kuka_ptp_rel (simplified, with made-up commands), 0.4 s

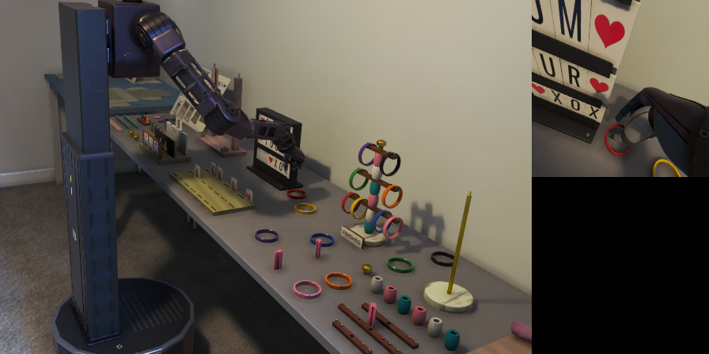R joints 28 33 -40 69 45 -36 31, 559 -196 86, 1 35 -94, 99 -11 -3, 7, tips 13 25 105, 13 54 106, 6 37 61, -8 35 52, -19 34 48. Torso joints 784. Base. Camera -499 -1739 738, 49 80 -35, 86 -51 6

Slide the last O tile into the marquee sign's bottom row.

PTP_REL {A1 -16.64, A2 7.55, A3 4.53, A4 25.63, A5 -15.07, A6 -4.93, A7 17.26}
GRIP(6.3)
SET_middle({middle_x 0.0, middle_y 0.3, middle_z 1.1})
SET_ring({ring_x 0.0, ring_y 0.0, ring_z 1.2})
SET_little({little_x 0.5, little_y -0.2, little_z 1.4})
